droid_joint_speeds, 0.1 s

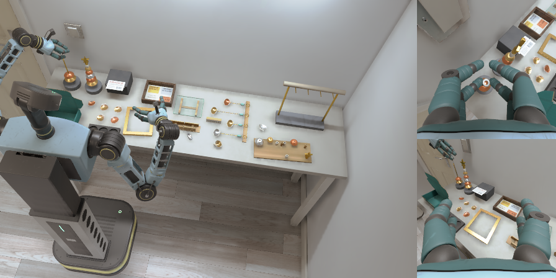R joints -16 23 69 144 -76 93 -116, 332 -330 273, 76 56 -34, 59 -81 0, 112, tips 19 -66 131, 19 66 131, -19 66 131, -19 -66 131. L joints 68 42 -44 89 80 -79 78, 612 160 248, 44 -51 -74, -75 -66 0, 7, tips 19 12 131, 19 -12 131, -19 -13 131, -19 12 131. Torso joints 693. Base. Camera -640 -634 1608, 53 1 -85, 12 -99 6

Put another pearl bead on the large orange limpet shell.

[0.00, 0.00, 0.00, 0.00, 0.00, 0.00, 0.00, 0.00, 0.000, 0.000, 0.000, 0.000, 0.000, 0.000, 0.000, 0.000, 0.000, 0.000, 0.000, 0.000, -0.03, -0.01, 0.01, -0.05, 0.05, 0.00, -0.05, 0.94, 0.000, 0.000, 0.000, 0.000, 0.000, 0.000, 0.000, 0.010, 0.001, 0.000, 0.000, 0.000, 0.000, 0.000, 0.000, 0.00]
